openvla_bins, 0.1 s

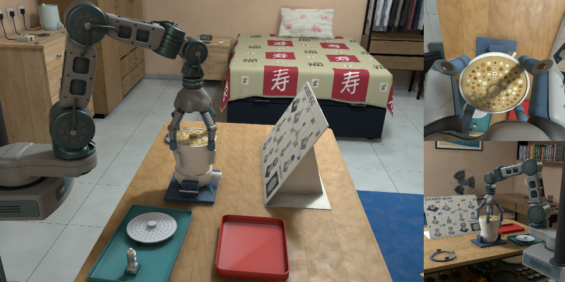R -56 -10 1240, -1 91 41, 70 30 -65, 133, tips 0 -76 158, 76 0 158, 0 76 158, -76 0 158. Base. Camera 675, 1 -91 -41

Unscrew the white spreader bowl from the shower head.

128 128 128 129 90 111 188 128 128 128 128 128 128 128 128 128 128 128 128 128 128 128
